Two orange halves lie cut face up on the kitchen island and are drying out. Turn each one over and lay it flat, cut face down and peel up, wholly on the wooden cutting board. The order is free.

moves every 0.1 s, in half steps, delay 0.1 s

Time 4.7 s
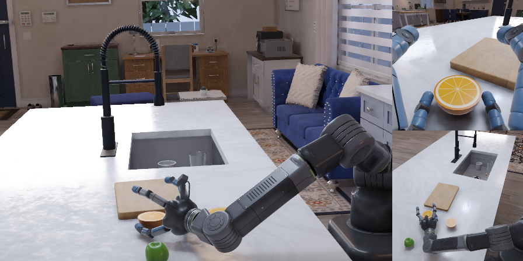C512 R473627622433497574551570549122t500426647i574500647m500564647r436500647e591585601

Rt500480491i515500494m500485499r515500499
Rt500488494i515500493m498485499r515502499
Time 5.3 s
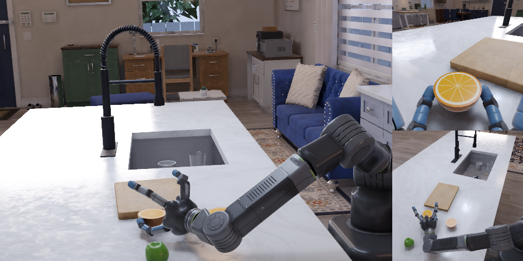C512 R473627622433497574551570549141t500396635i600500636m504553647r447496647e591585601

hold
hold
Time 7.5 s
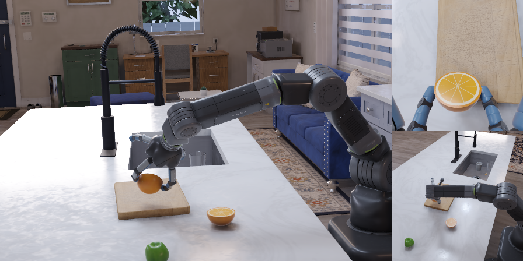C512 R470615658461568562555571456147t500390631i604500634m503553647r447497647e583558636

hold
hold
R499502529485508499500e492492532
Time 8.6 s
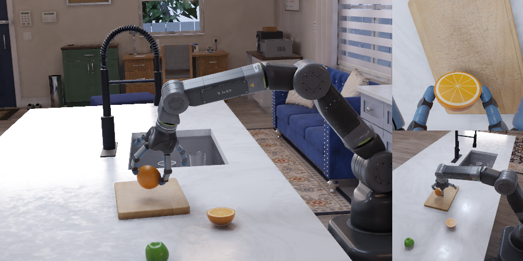C512 R468619679470590532545543422147t500390631i604500634m503553647r447497647e578555662

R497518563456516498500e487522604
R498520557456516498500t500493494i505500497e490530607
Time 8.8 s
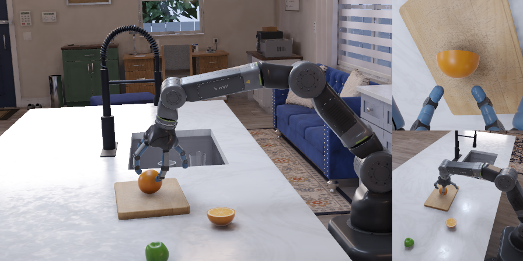C512 R468621685472594521542531415136t500390631i604500634m494543646r458506646e577556670

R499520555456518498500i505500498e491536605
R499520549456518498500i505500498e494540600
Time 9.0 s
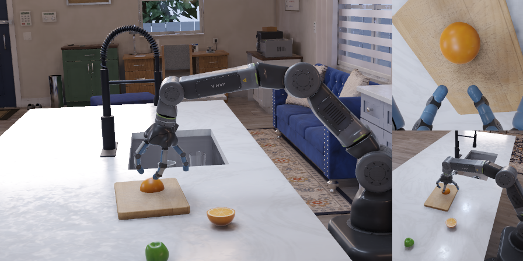C512 R468623690473596509537519409134t500389630i605500634m493539645r461507645e576559680

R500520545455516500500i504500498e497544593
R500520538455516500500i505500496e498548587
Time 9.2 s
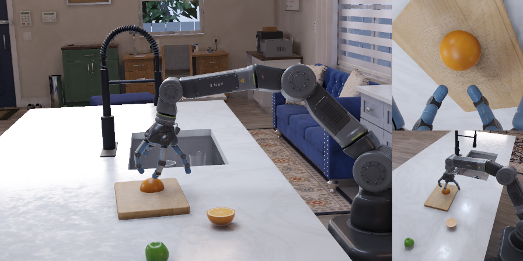C512 R468625694474597498532506405139t500384626i609500632m493539645r461507645e575562689

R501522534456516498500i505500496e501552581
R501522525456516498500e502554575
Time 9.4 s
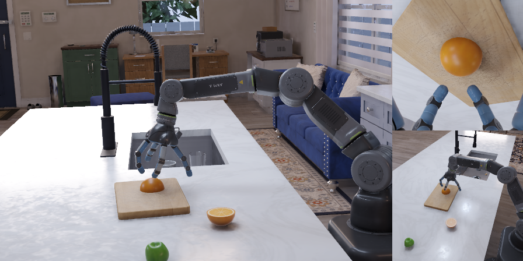C512 R468626697474595485527493404139t500384626i611500631m493539645r461507645e575566697

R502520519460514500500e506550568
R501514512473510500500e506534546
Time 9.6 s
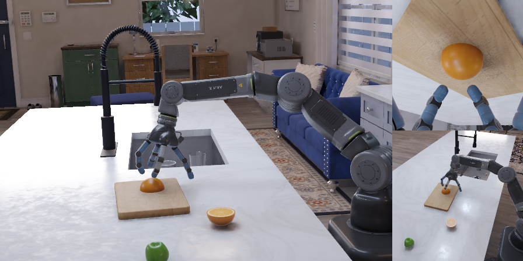C512 R468628699474593474522479405139t500384626i614500629m493539645r461507645e575571704

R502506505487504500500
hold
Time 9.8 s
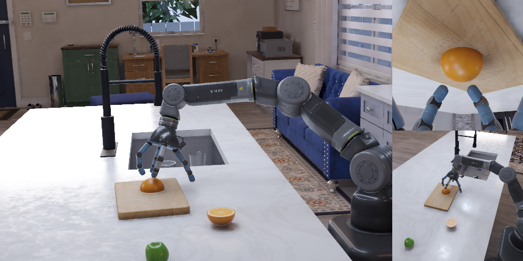C512 R468630700473590467519471406139t500384626i615500628m493539645r461507645e576575709

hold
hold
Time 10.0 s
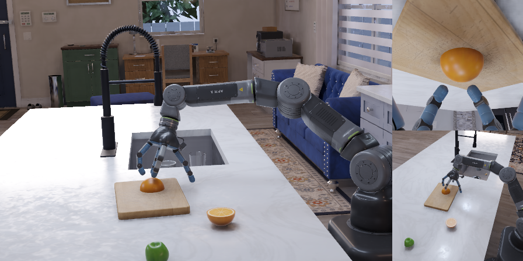C512 R468630701472589464518468407139t500384626i615500628m493539645r461507645e576575710

Rm507512502r488493502
Rm507515502r485493502
Rm506515502r485494502
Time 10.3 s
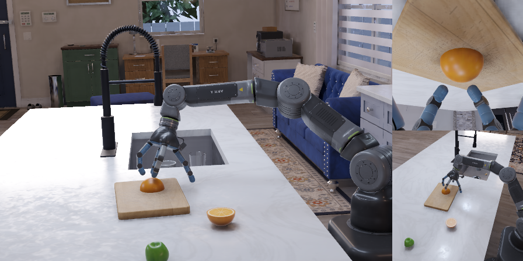C512 R468630701473589464518468407140t500384626i615500628m494541646r459506646e576576710

Rm502515500r485498500
Rm501516499r484499499
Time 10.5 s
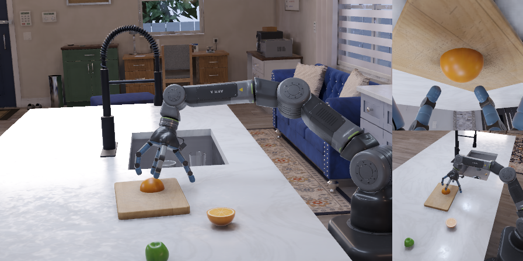C512 R468630701473589464518468407149t500384626i615500628m499550647r450501647e576576710

Rm500515499r485500499
Rm500511499r489500499
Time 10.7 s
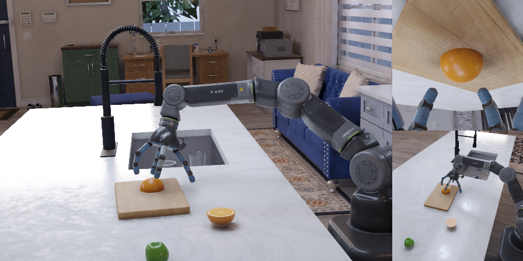C512 R468630701473589464518468407150t500384626i615500628m500560647r440500647e576576710

Rm500508500r492500500
Rm500504500
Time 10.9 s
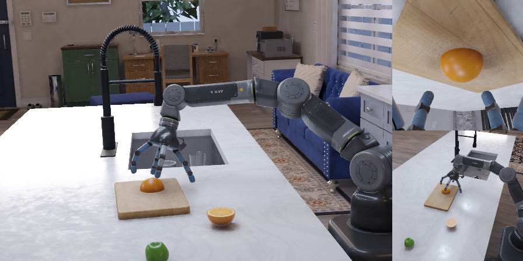C512 R468630701473589464518468407150t500384626i615500628m500568647r432500647e576576710

hold
hold
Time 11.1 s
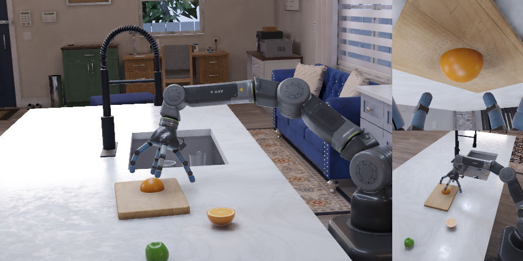C512 R468630701473589464518468407150t500384626i615500628m500572647r428500647e576576710

R500474500e499504502
R500450500502500501500e498506504
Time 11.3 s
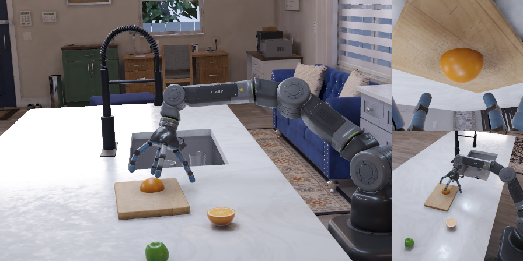C512 R468630701473589464518468407150t500384626i615500628m500572647r427500647e576576710

R502450496514494503500e504498502
R505468491528488507500e511488501
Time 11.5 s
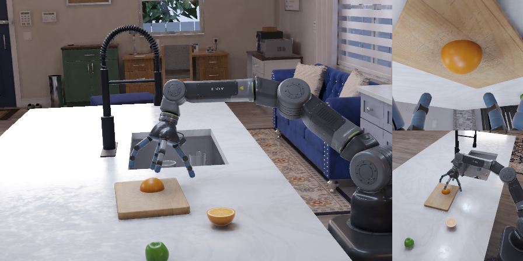C512 R468626701473589464518468407150t500384626i615500628m500572647r427500647e576576710

R508484484536482509500e520478501
R515488480540480509500e527468496
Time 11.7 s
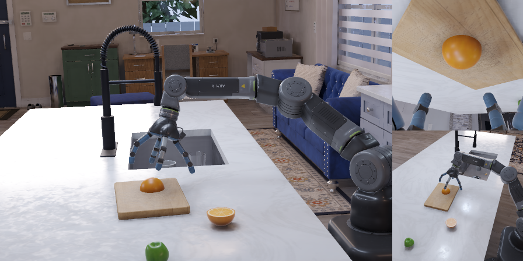C512 R469622700472592472523478405150t500384626i615500628m500572647r427500647e577575710

R517488475542480510500
R521488468542482510500
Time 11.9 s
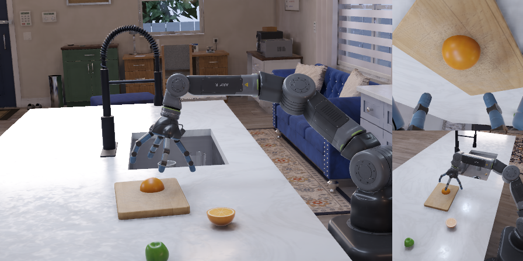C512 R470621698471594482530491405150t500384626i615500628m500572647r427500647e579573710

R525490465540482509500
R527490460540482509500
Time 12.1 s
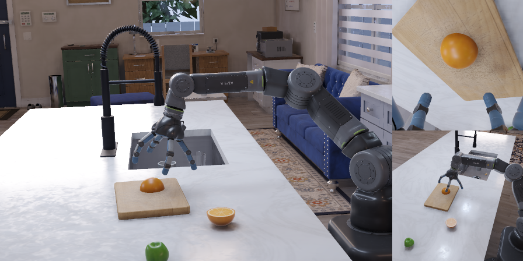C512 R471621696468594490534501406150t500384626i615500628m500572647r427500647e582568708

R532490456540480509500
R534490452542480510500
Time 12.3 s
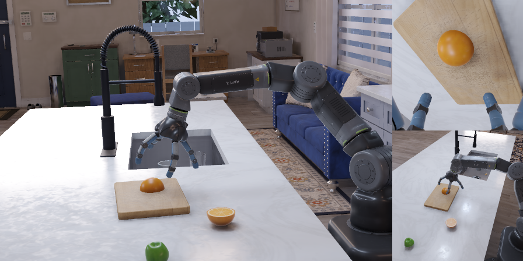C512 R474619692465594503540518410150t500384626i615500628m500572647r427500647e586563705

R537490449542480510500
R539490446540480509500
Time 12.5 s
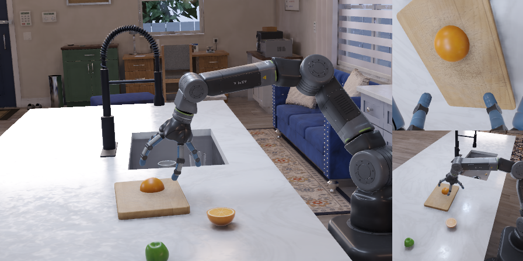C512 R477618688462591513545531416150t500384626i615500628m500572647r427500647e590557701

R541492442540480509500
R542494441540482509500
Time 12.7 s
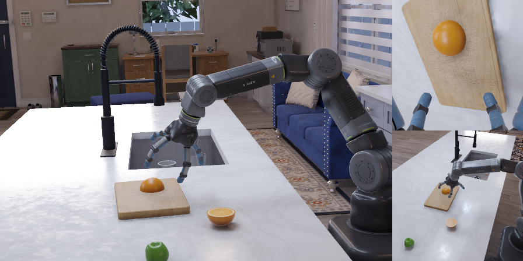C512 R481617684458588522549542424150t500384626i615500628m500572647r427500647e594552696

R544494437542482510500
R544494437542482510500
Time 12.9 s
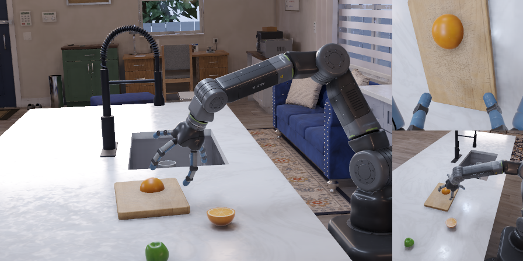C512 R483617680455585528551551431150t500384626i615500628m500572647r427500647e598548690

R545494435542480510500
R545496433540480509500
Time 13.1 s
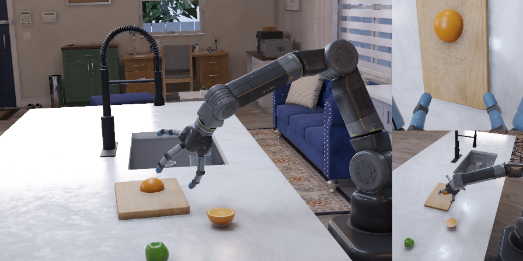C512 R488616673449577538553563444150t500384626i615500628m500572647r427500647e602545683

R546496432540480509500
R546498432540480509500
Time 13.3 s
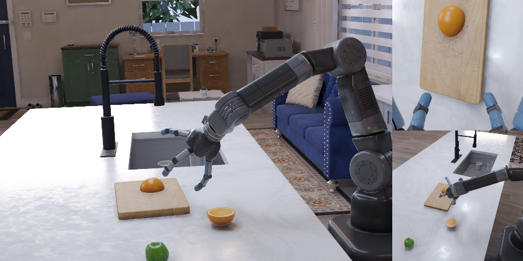C512 R492615667444570544555571456150t500384626i615500628m500572647r427500647e605542677

R545500433542482510500
R545500433542482510500
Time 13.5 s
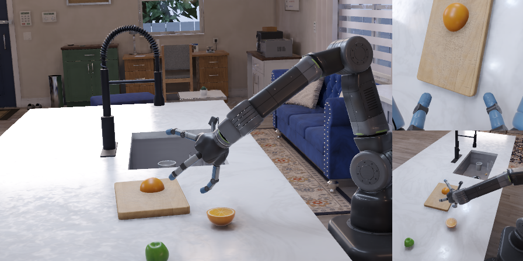C512 R496615661439562549555578469150t500384626i615500628m500572647r427500647e608541672

R545502435542482510500
R545502435540480509500
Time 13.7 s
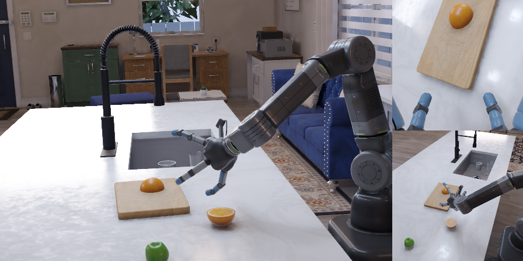C512 R500615655434553553553583483150t500384626i615500628m500572647r427500647e609540669

R544506437540480509500
R541506438540480509500
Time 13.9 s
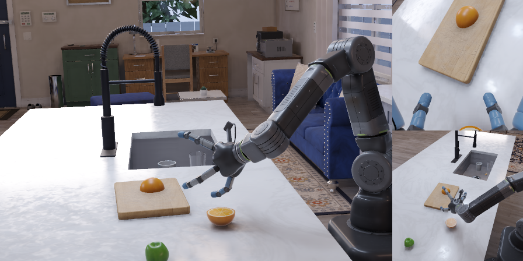C512 R504615649429544555551586497150t500384626i615500628m500572647r427500647e608541667

R539508441542482510500
R537508445542482510500
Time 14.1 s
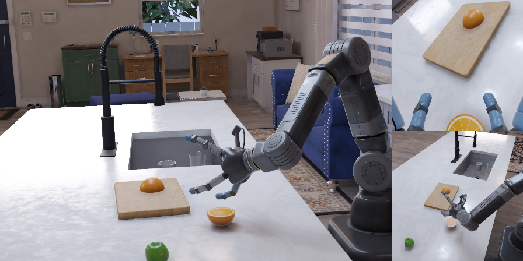C512 R508615643424535555548587512150t500384626i615500628m500572647r427500647e606541666

R535512449540482509500
R534512452540482509500
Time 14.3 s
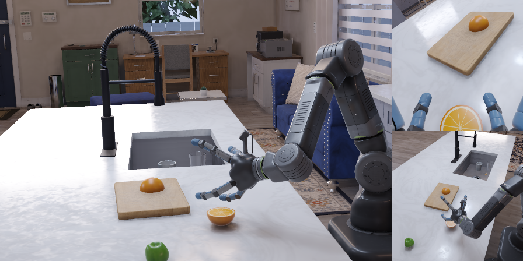C512 R510615640421527555546586522150t500384626i615500628m500572647r427500647e601543665

R529514456540480509500
R527516460540480509500
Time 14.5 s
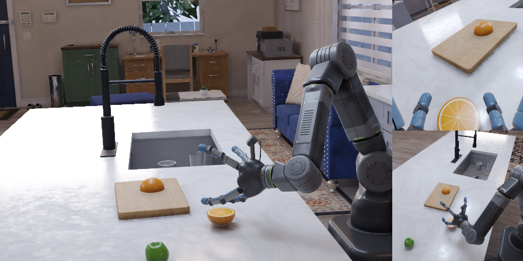C512 R513616635417518553541584536150t500384626i615500628m500572647r427500647e596545664

R522520466540482509500
R519520472537482510500
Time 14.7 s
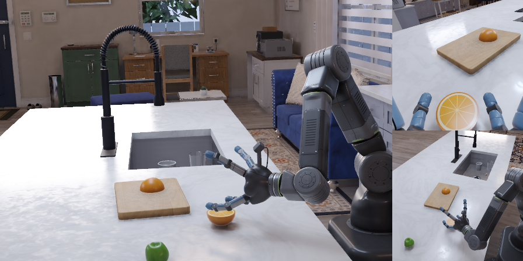C512 R516618630413507548535578552150t500384626i615500628m500572647r427500647e591547661

R512516481526488507500
hold
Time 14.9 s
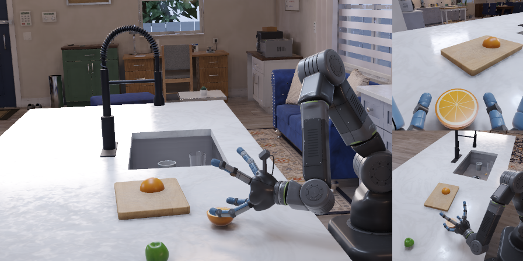C512 R518619628410499544529573562150t500384626i615500628m500572647r427500647e587550659

hold
hold
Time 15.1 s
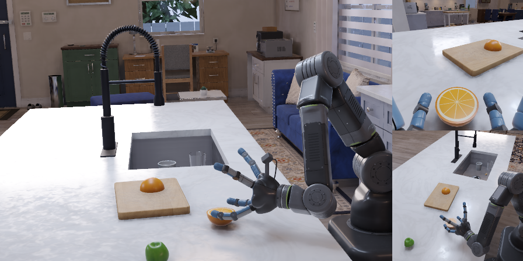C512 R518620627410497543528571565150t500384626i615500628m500572647r427500647e585551657

hold
R500500500500500500500
R500510500
R498528499e479516485
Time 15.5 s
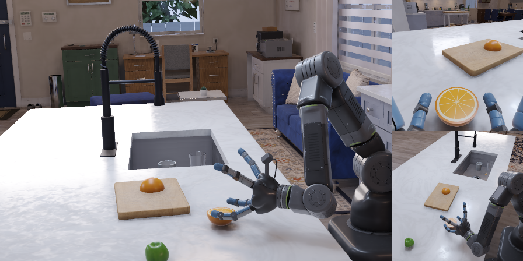C512 R518620627410497543528571565150t500384626i615500628m500572647r427500647e585551657

R498540499e474520476
R501538498e481518472
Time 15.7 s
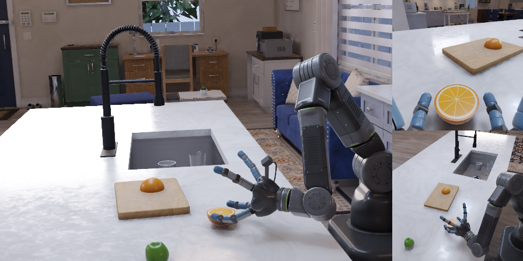C512 R518623627410497543528571565150t500384626i615500628m500572647r427500647e583552657

R500526500e488512480
R500514500e495506488
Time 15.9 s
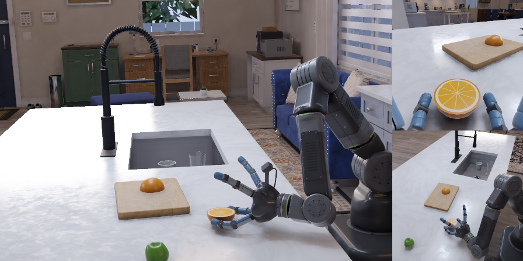C512 R518626627410497543528571565150t500384626i615500628m500572647r427500647e581554654

hold
hold
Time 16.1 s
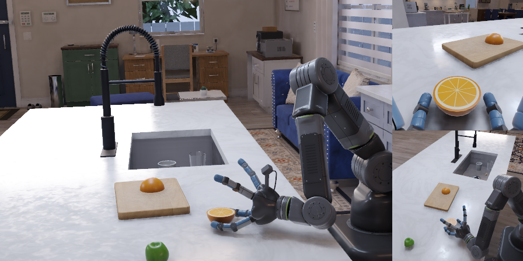C512 R518627627410497543528571565150t500384626i615500628m500572647r427500647e581554653

hold
Rm500491500r508500500
Rm500484502r516500502
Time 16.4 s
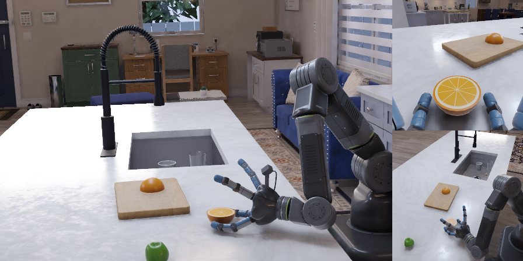C512 R518627627410497543528571565150t500384626i615500628m500572647r427500647e581554653

Rm500484502r516500502
Rm500484501r516500501
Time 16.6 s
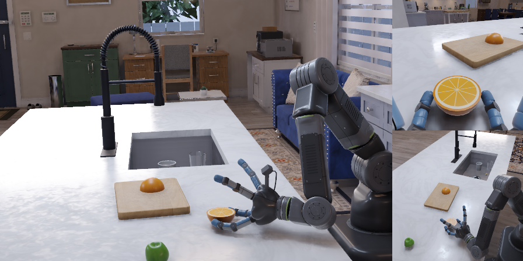C512 R518627627410497543528571565150t500384626i615500628m500562648r437500648e581554653

Rm500487500r514500500
Rm499485499r516501499
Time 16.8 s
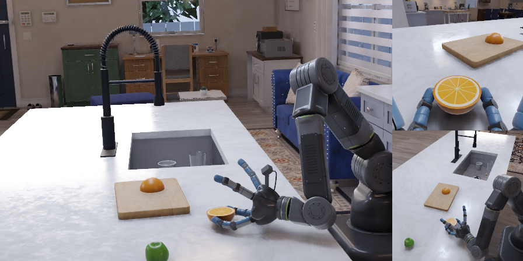C512 R518627627410497543528571565150t500384626i615500628m502557648r442499648e581554653

Rr516504499
Rr515507499
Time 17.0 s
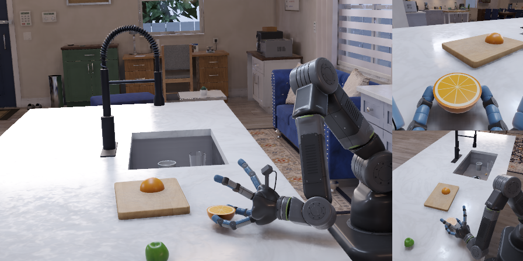C512 R518627627410497543528571565150t500384626i615500628m504554648r445496648e581554653

Rr515511498
Rr515511498
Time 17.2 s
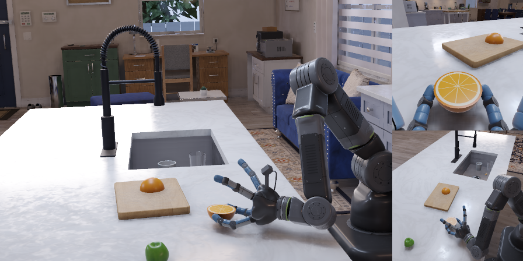C512 R518627627410497543528571565150t500384626i615500628m505554648r447497648e581554653

Rr515511498
hold
